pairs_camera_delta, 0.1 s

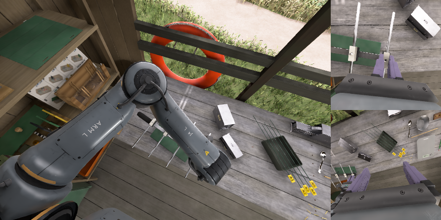R 633 71 310, 0 42 91, 87 45 -21, 94. L 168 217 634, 21 14 97, 81 53 -25, 15. Base. Camera 797, 0 -44 -90

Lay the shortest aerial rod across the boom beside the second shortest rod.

L: position x=+0 y=+2 z=+4 grip=-15
